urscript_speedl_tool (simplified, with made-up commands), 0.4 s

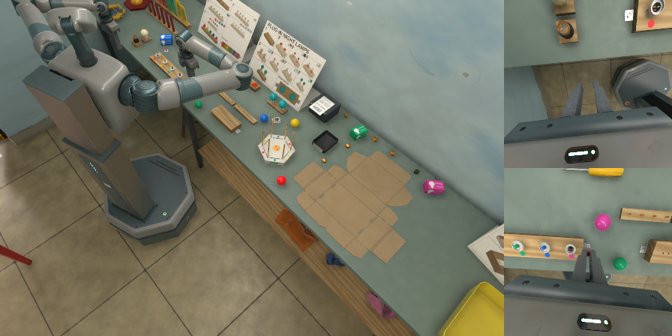R -313 1281 1333, 0 100 -1, 60 -1 -80, 8. L -774 1282 1613, 0 100 0, 70 0 -71, 25. Base. Camera 1364, 1 85 52, 100 -1 0

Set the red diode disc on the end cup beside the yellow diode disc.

right: speedl(in_tool([-0.020, -0.238, -0.008, 0.00, 0.00, 0.00]), a=5)
right: rq_move(255)
left: speedl(in_tool([0.000, -0.001, 0.001, 0.00, 0.00, 0.00]), a=5)
left: rq_move(204)
set_base([0.000, 0.000, 0.000])
